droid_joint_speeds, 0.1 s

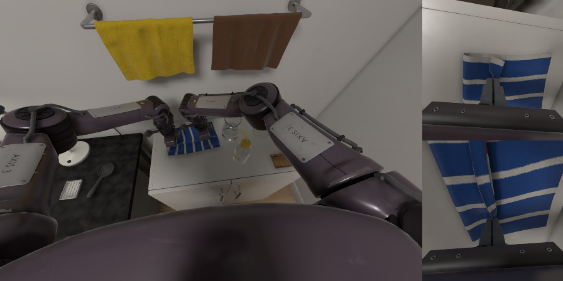R joints 83 -9 -126 46 -67 7 57, 566 -36 384, 8 -21 -97, 100 6 7, 1. L joints 81 25 -111 74 -61 -5 53, 548 146 384, 8 0 -100, 100 5 8, 1. Torso joints 793. Base. Camera 127 -7 1041, 53 -6 -84, -11 -99 0

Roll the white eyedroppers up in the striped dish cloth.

[0.17, 0.18, 0.10, 0.44, 0.01, -0.23, 0.17, 1.00, 0.09, 0.18, 0.05, 0.33, 0.04, -0.21, 0.10, 1.00, 0.003, 0.000, 0.000, 0.00]
